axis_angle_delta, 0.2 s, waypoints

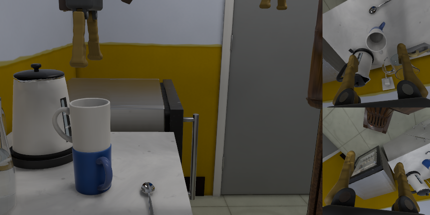R 296 37 398, 0 0 -100, 0 100 0, 100. L 396 622 277, 0 0 -100, -64 77 0, 100. Camera -128 981 343, 65 -71 -26, -73 -68 2

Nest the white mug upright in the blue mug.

done
